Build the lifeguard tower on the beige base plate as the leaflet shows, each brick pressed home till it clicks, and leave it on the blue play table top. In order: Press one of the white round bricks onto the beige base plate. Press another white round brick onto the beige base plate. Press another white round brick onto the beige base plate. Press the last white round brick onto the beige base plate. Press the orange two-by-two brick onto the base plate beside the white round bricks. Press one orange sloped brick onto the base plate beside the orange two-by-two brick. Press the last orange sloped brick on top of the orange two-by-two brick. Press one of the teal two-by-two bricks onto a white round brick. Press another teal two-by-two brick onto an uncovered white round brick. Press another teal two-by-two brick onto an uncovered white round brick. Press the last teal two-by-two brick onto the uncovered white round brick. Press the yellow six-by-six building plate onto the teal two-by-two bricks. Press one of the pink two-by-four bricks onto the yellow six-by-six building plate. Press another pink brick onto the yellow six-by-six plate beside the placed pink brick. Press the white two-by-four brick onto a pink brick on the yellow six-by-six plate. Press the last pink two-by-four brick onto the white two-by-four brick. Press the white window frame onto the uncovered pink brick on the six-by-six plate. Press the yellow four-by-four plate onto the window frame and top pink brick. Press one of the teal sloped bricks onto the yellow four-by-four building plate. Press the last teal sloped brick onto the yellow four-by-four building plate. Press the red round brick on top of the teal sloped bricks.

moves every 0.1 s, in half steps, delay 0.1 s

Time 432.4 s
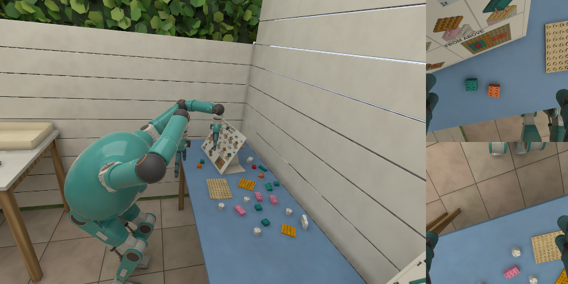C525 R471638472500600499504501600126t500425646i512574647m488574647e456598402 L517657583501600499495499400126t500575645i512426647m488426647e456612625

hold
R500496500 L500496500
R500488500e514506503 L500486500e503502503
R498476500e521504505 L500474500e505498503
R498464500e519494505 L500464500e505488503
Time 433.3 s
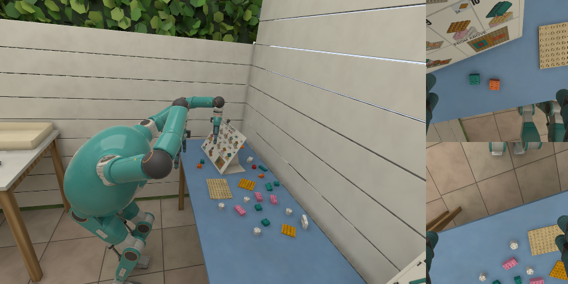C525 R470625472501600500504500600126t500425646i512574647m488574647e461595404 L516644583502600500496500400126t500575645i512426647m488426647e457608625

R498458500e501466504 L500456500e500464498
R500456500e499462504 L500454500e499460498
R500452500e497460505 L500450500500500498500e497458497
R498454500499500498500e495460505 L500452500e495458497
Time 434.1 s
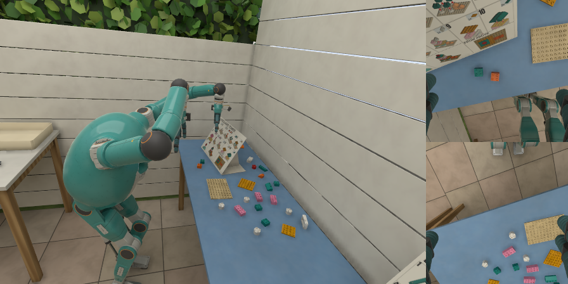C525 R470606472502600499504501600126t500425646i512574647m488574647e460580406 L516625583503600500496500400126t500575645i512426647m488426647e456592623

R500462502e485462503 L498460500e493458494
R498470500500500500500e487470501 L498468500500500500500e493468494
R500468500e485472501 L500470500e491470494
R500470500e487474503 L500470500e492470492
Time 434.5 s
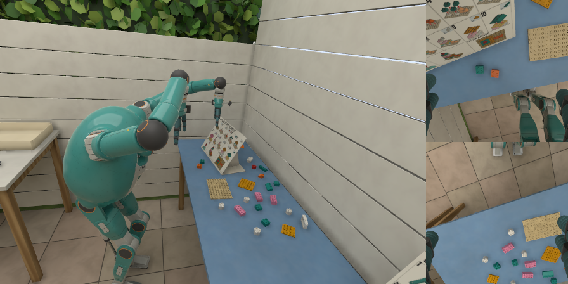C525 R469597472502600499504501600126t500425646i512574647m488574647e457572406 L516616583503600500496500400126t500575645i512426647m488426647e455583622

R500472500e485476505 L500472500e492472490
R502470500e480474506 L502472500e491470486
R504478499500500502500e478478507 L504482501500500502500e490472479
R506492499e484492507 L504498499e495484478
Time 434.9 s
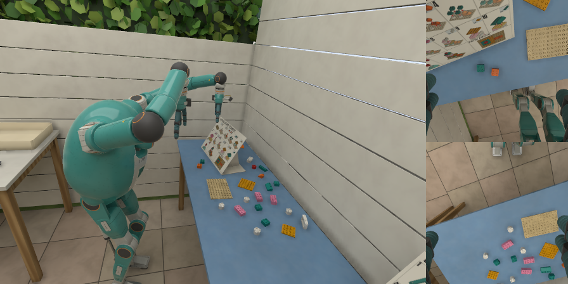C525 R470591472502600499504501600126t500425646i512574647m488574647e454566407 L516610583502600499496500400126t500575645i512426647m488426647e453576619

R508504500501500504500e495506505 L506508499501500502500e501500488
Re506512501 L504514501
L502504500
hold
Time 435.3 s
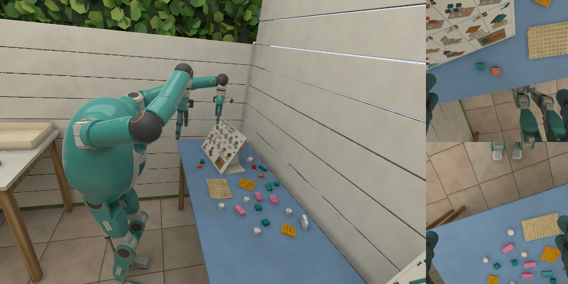C525 R471592472499600499504501600126t500425646i512574647m488574647e452566408 L517613583500600500496500400126t500575645i512426647m488426647e453575616

hold
R504526484500496498500t500505500i500495500m500495500e485500478 L475502521
R516558469500494498500t500512500i500488500m500488500e473504459 L454512540
R520578458500492500500t500511500i500489500m500489500e463504448 L435518557
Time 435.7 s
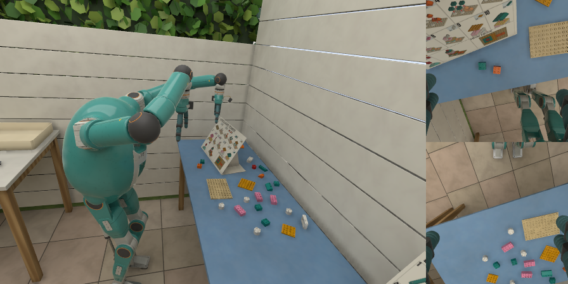C525 R472595470500600499502501600124t500428646i512570647m488570647e451566407 L514612586501600500496500400126t500575645i512426647m488426647e452575618

R522592452500490500500t500509499i500490499m500490499e465514447 L423520566498500501500t500496500i500504500m500504500
R522596450500488498500t500507500i500489500m500489500e473532450 L417522573t500488500i500512500m500512500
R523600448500488498500t500506500i500489500m500489500e479548456 L420524571t500488500i500512500m500512500
R524596448500490498500t500506500i500488500m500488500e479548460 L420520571t500490500i500511500m500511500
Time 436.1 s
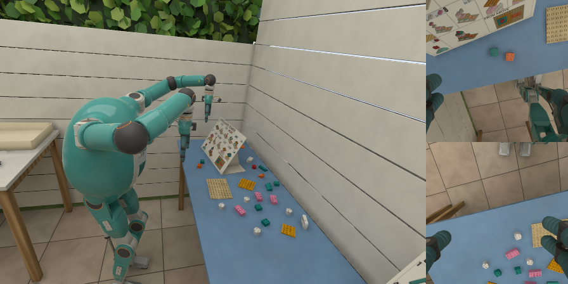C525 R477616460500600499495501600097t500441646i512555647m488555647e445570396 L497618600500600499496500400115t500567646i512435647m488435647e435576632

R524598448500490500500t500507500i500489500m500489500e480548464 L422522568t500493500i500511500m500511500
R523600448500488500500t500507500i500489500m500489500e481548469 L428520563t500495500i500511500m500511500
R524596448500488498500t500508500i500488500m500488500e480544471 L438516553t500495500i500511500m500511500
R524600448499490498500t500509500i500488500m500488500e481544475 L451514544t500494500i500511500m500511500
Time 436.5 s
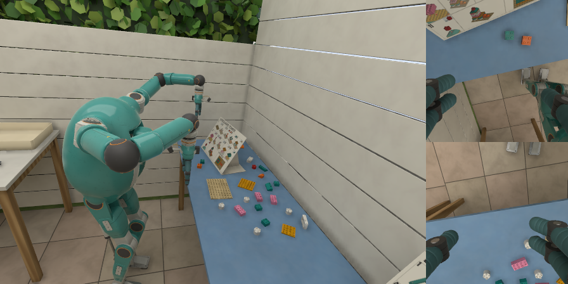C525 R482637449500600500486500599075t500449646i512541647m488541647e440581388 L482622614501600499496499400092t500558646i512448647m488448647e414573641

R524600450499490498500t500509500i500489500m500489500e484542480 L463512534t500492500i500511500m500511500
R523598454500488498500t500509500i500495500m500495500 L479504520t500491500i500511500m500511500
R521602454500488498500t500510500i500496500m500496500 Lt500491500i500510500m500510500
R521602454500490498500i500499500m500499500 Lt500491500i500505500m500505500
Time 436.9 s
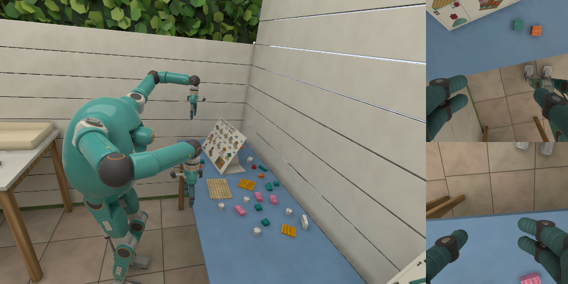C525 R486659438500600500478500598053t500460646i512531647m488531647e437590384 L475624620501600499496499400070t500548646i512461647m488461647e403571642

R521600456500490498500t500507498i500492498m500492498 Lt500492500i500504500m500504500
R519596461500490498500t500503500i500499500m500499500 Lt500491500
R518586465499490498500t500507499i500495499m500495499 Lt500497499i500505499m500505499
R515574471t500502501i500503501m500503501e503528505 Lt500486497i500513497m500513497
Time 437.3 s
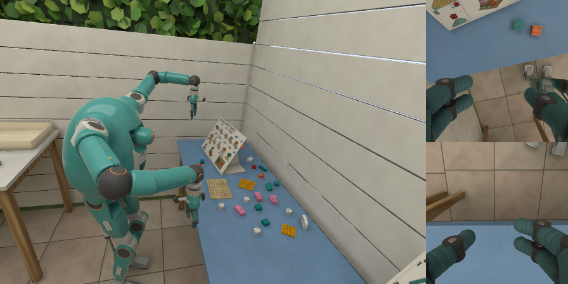C525 R491680429500600500471500596042t500468645i512527646m488527646e436600382 L475624620500600499496499400055t500538646i512466647m488466647e403571642

R511556478500498500500t500501500 Lt500496499i500503499m500503499
R505530487 Lt500499501i500496501m500496501
R501510496
hold
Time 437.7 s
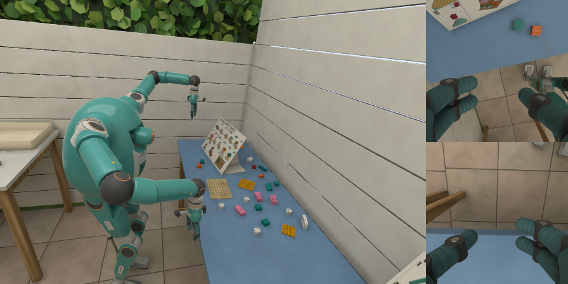C525 R493690425500600500469500595041t500470645i512529647m488529647e437606383 L475624620500600499496500400046t500533645i512469646m488469646e403571642

Lt500501500
R500500500
hold
B503499502
B512496508
B525493517
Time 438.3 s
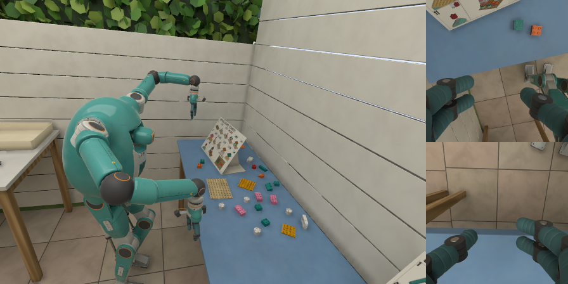C525 R493690425501600500469500595042t500470645i512529647m488529647e437606383 L475624620500600499496499400050t500534646i512467647m488467647e404571642

R506502499500498500500 B538490527
B548487534
R504502499 B555485538
B559484541
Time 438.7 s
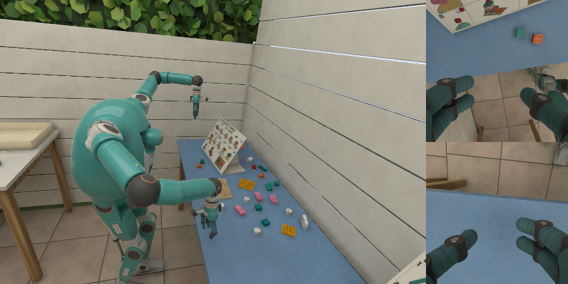C525 R513690429501600500461500592042t500470645i512529647m488529647e460606383 L481624622501600499503499400050t500534646i512467647m488467647e408571639

B560483542
B559484541
B553486538
B546488533
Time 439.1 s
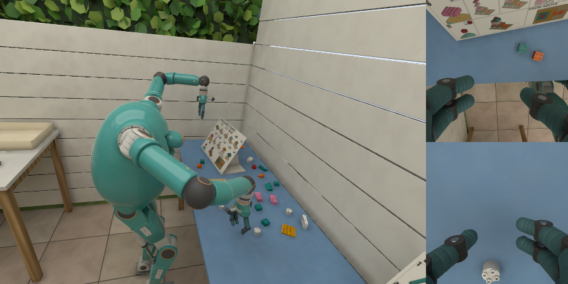C525 R548690437501600500450500587042t500470645i512529647m488529647e500606385 L492624625501600500515500401050t500534646i512467647m488467647e417571633

B535490525
B522493516
B509497507
hold
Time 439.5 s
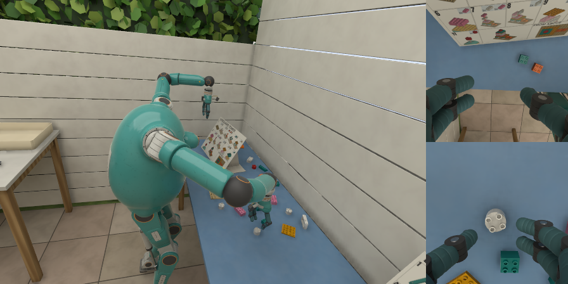C525 R569691446500600500443500582042t500470645i512529647m488529647e525606390 L499624628500600500523500403050t500534646i512467647m488467647e423571630

hold
hold
hold
hold
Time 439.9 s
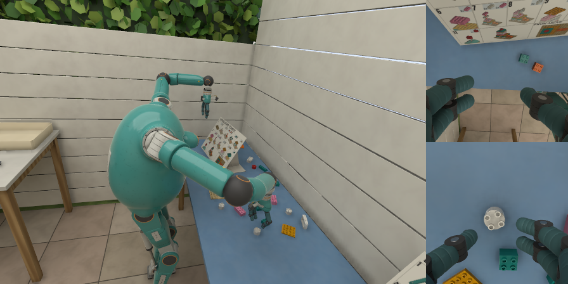C525 R568690446501600500443500582042t500470645i512529647m488529647e526605390 L497624628501600500523499403050t500534646i512467647m488467647e423571630

hold
hold
hold
hold
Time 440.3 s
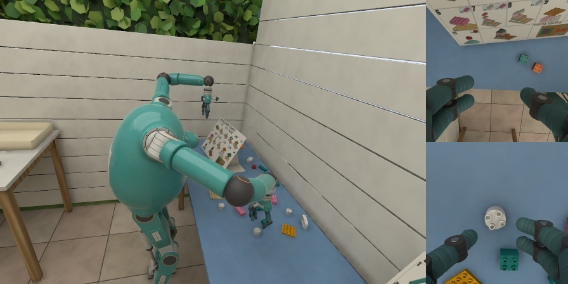C525 R568690446501600500443500582042t500470645i512529647m488529647e526605390 L498624628501600500523499403050t500534646i512467647m488467647e423571630

R500528496
R499554493499500502500
R498560495
R501546498t500504501i500495500m500495500
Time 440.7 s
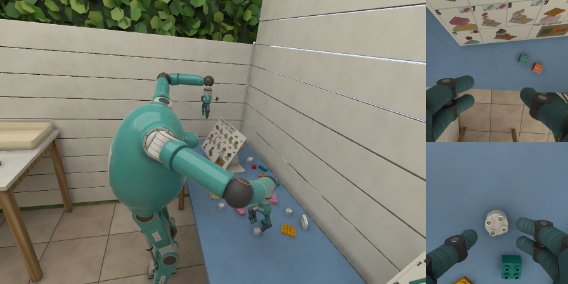C525 R568696445500600500443500582042t500470645i512529647m488529647e526609391 L498624628501600500523499403050t500534646i512467647m488467647e423571630

R500526500t500511501i500489500m500489500
R500510500t500504499i500496499m500496499
Rt500503500i500497500m500497500
Rt500504499i500498499m500497499
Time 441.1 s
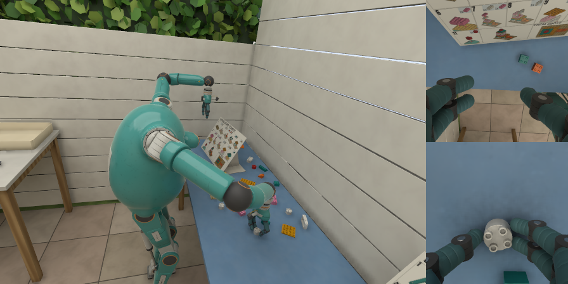C525 R568702445500600500443500582028t500477646i512522647m488522647e526612392 L498624628501600500523499403050t500534646i512467647m488467647e423571630

Rt500510497i500493498m500493498
Rt500515495i500489497m500489497
Rt500513496m500489497
R500494500m500489497
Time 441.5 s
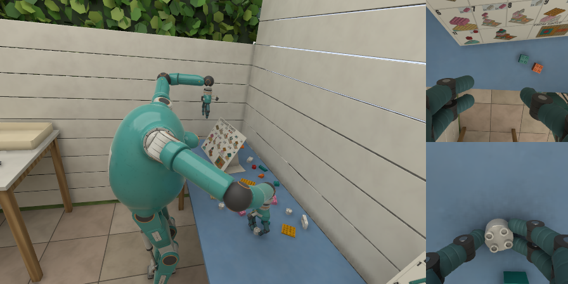C525 R568702445500600500443500582023t500480645i512520646m488521646e526612392 L498624628501600500523499403050t500534646i512467647m488467647e423571630

R498468503500498500500t500509497i500493498m500491497
R494442510500492500500
R481432538500482500500
R465436567500474500500
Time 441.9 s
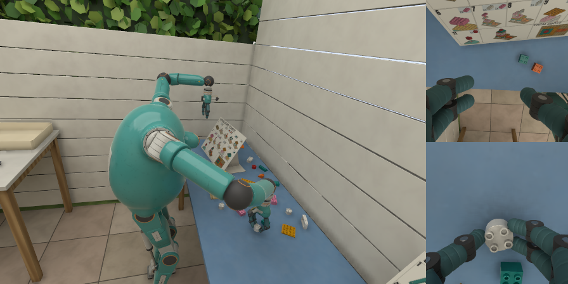C525 R568696446500600500441500581023t500480645i512519646m488521646e526609391 L498624628501600500523499403050t500534646i512467647m488467647e423571630

R457448586500470500500e525480532
R456458592499468502500
R454470595499468502500
R453478600502468501500
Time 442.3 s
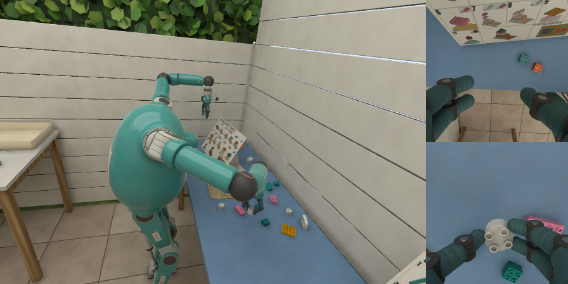C525 R560684462500600500425501567023t500480645i512519646m488521646e531605397 L498624628500600500523499403050t500534646i512467647m488467647e423571630

R452488602502468501500
R454494603500468500500
R454500603500468500500
R453504600500468500500e522510592
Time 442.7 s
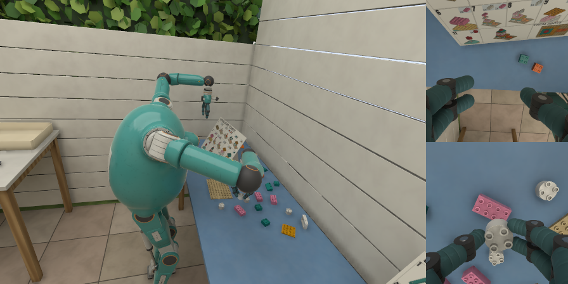C525 R550681484500600500412500547023t500480645i512519646m488521646e537607412 L498624628501600500523500403050t500534646i512467647m488467647e423571630

R450512598500468500500
R450520594500470500500
R456538574502472501500
R470548550502476501500
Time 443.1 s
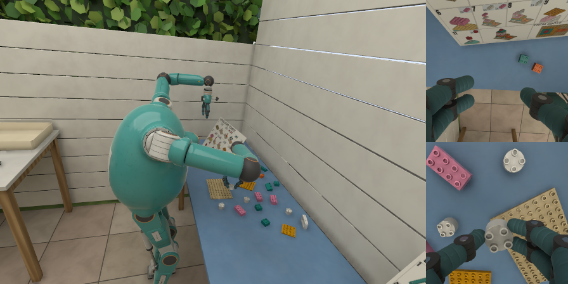C525 R539684505500600499403500525023t500480645i512519646m488521646e541611432 L498624628501600500523500403050t500534646i512467647m488467647e423571630

R485554523500486500500t500510497
R496548507
R498530499
Rm500491497
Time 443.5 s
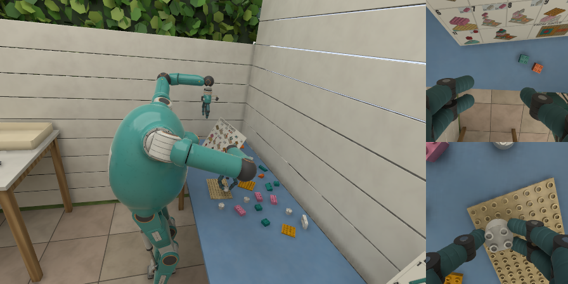C525 R535694512500600499401500514023t500480645i512519646m488521646e540617440 L498624628501600500523500403050t500534646i512467647m488467647e423571630

R500500500
hold
R503502499t500512496i500492498m500489497
R505512498500496500500t500513495i500491497
R510522499501492503500t500514495i500490497m500488497
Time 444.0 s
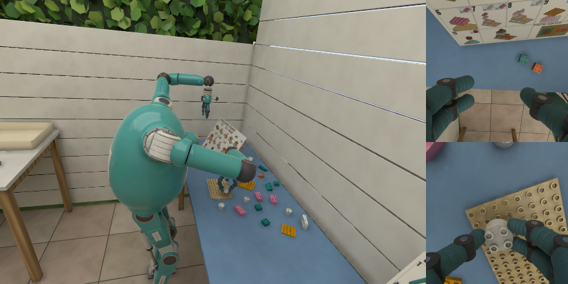C525 R535696512500600500401500514023t500480645i512519646m488521646e539618440 L498624628501600500523499403050t500534646i512467647m488467647e423571630

R507520499m500488496
R502512501500498500500t500513495i500491497
R500508500
R500508500
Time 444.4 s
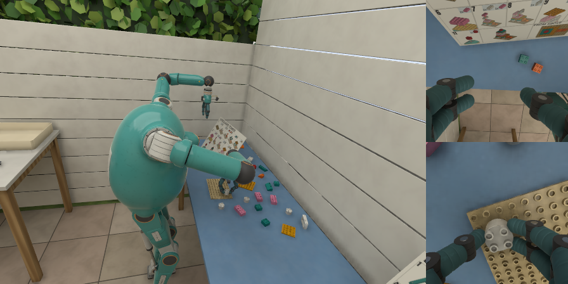C525 R537699512499600500401499510023t500480645i512519646m488521646e539620440 L498624628501600500523499403050t500534646i512467647m488467647e423571630

R501510498
R499514497
R499518497t500515495i500489497m500487496
R499520497t500516494i500488496m500486496
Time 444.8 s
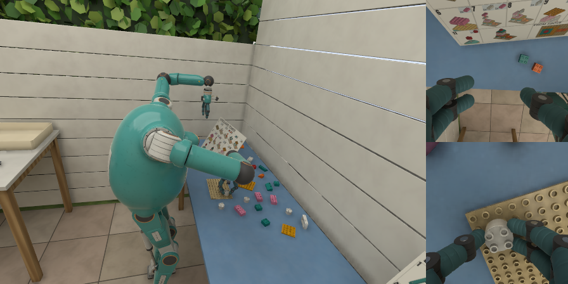C525 R537701511499600500401499510022t500480645i512519646m488521646e539621440 L498624628501600500523499403050t500534646i512467647m488467647e423571630

Rt500518493i500487496m500484495
hold
hold
R499506497
R500500500500500500500t500513495i500490497m500488496
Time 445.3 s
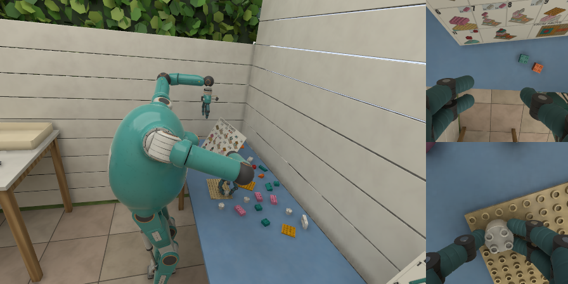C525 R537701511499600500401499510022t500480645i512519646m488521646e538621440 L498624628500600500523499403050t500534646i512467647m488467647e423571630

R500500500t500505499i500497499m500496499
Rt500499500i500501500m500501500
Rt500498500i500502500m500502500
Rt500497500i500503500m500503500
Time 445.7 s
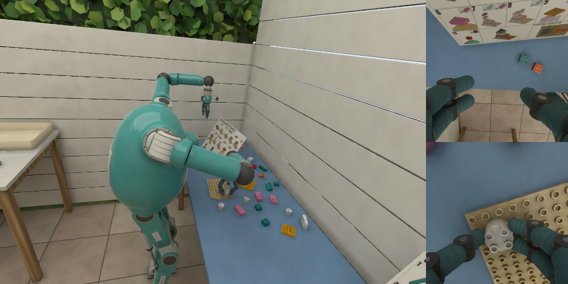C525 R537701511499600500401499510025t500479645i512520646m488522646e539621440 L498624628501600500523499403050t500534646i512467647m488467647e423571630

Rt500496500i500504500m500504500
Rt500493500i500507500m500506500
R500500500m500504500
hold
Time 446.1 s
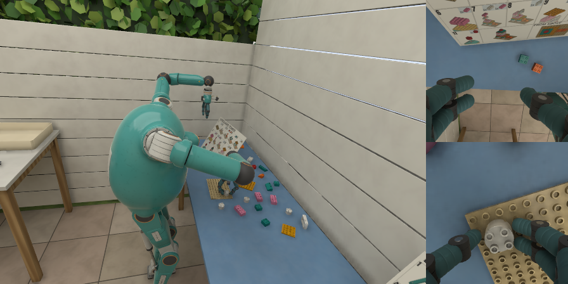C525 R537701511499600500401499510036t500473645i512526646m488527646e539621440 L498624628501600500523499403050t500534646i512467647m488467647e423571630

Rm500501500
R500494500
R500468500
R504438497
R526420487
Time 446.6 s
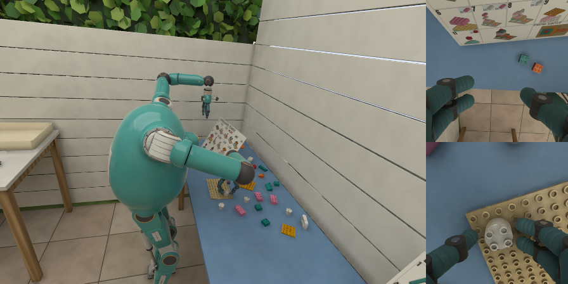C525 R537699511499600500401499510041t500471645i512528646m488529646e539620439 L498624628501600500523499403050t500534646i512467647m488467647e423571630

R551420474
R573434463500498500500
R588458457e503462465
R592496467e502484485
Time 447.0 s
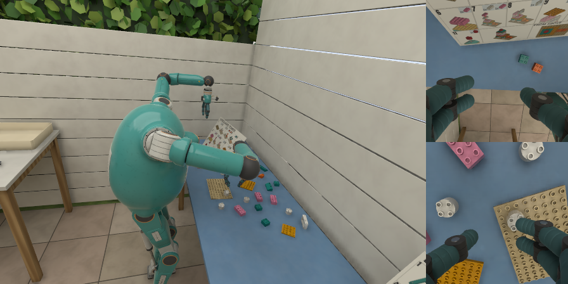C525 R546682507500600500400500510041t500470645i512528646m488529646e541610433 L498624628501600500523499403050t500534646i512467647m488467647e423571630

R589524481
R554550494
R526556499499500497500
R504540500
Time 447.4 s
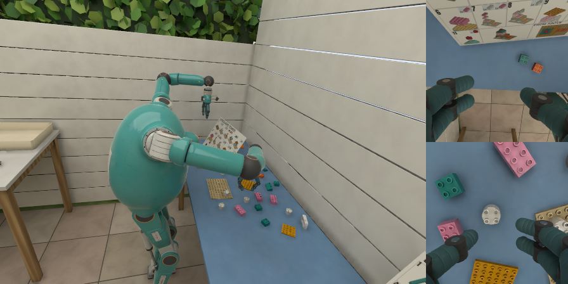C525 R563686502499600500400499509041t500470645i512528646m488529646e541610433 L498624628501600500523500403050t500534646i512467647m488467647e423571630

hold
R500502500
hold
hold
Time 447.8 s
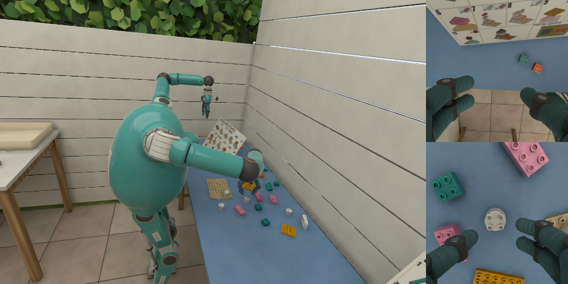C525 R564691502500600500400500509041t500470645i512528646m488529646e540613434 L498624628501600500523499403050t500534646i512467647m488467647e423571630

hold
R503526499
R505550498
R503556499
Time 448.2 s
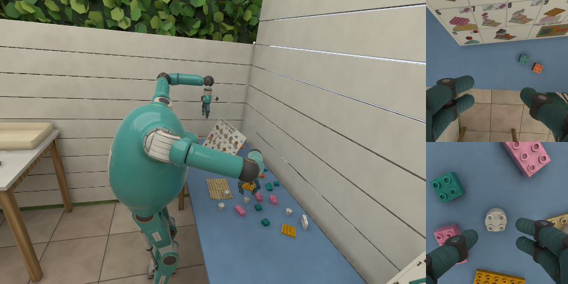C525 R564693502500600500400500509041t500470645i512528646m488529646e540614434 L498624628501600500523499403050t500534646i512467647m488467647e423571630

R502542501t500503500i500497500m500496500
R500526500t500511500i500490500m500489500
Rt500503500i500498500m500497500
R500500500t500501500i500499500m500498500
